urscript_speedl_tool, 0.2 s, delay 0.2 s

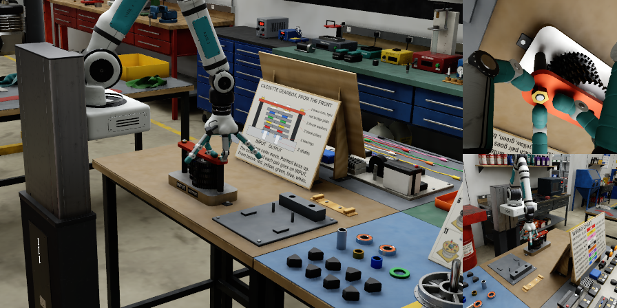R -22 683 2075, 0 100 0, -25 0 97, 30, tips 0 -23 132, 113 -36 129, 14 18 132, -14 18 132, -113 -36 129. Base. Camera 817, 0 31 95, 100 -2 0

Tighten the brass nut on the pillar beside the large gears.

speedl(in_tool([0.003, 0.002, 0.004, 0.00, 0.01, -1.95]), a=5)
rq_move(206)
set_thumb([0.000, 0.000, 0.000])
set_index([0.000, 0.000, 0.000])
set_middle([0.000, 0.000, 0.000])
set_ring([0.000, 0.000, 0.000])
set_little([0.000, 0.000, 0.000])
set_base([0.000, 0.000, 0.00])
